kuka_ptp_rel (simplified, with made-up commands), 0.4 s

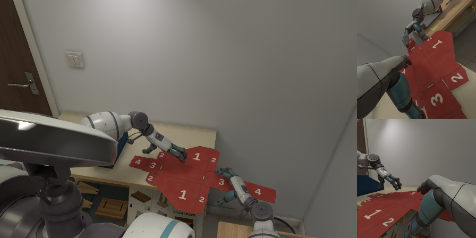R joints 21 31 -13 88 106 -39 -39, 681 -189 850, 19 77 -61, 84 20 50, 119, tips 21 -14 152, 30 130 154, 6 130 154. L joints 71 36 -72 77 94 -54 -62, 761 107 861, 16 0 -99, -5 100 -1, 119, tips 21 43 131, 30 -160 130, 6 -160 131. Torso joints 542. Base. Camera -170 -314 1913, 74 27 -62, 34 -94 0

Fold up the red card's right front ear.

R: PTP_REL {A1 -3.50, A2 0.85, A3 0.41, A4 3.76, A5 0.08, A6 1.85, A7 0.26}
L: PTP_REL {A1 3.67, A2 -7.30, A3 -0.72, A4 -13.33, A5 2.16, A6 -7.21, A7 -3.16}
